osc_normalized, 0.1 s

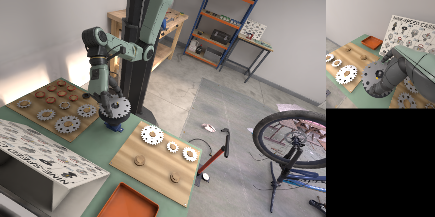R 442 -314 161, 20 44 -87, 82 -56 -10, 68, tips 20 -3 149, 20 114 150, 8 54 76, -14 52 67. Base. Camera 900 -448 637, -56 48 -68, 43 87 26

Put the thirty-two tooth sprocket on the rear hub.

[-0.004, 0.001, -0.001, -0.028, -0.031, 0.000, 0.09, 0.000, 0.000, 0.000, 0.000, 0.000, 0.000, 0.000, 0.000, 0.000, 0.000, 0.000, 0.000, 0.000, 0.000, 0.000]
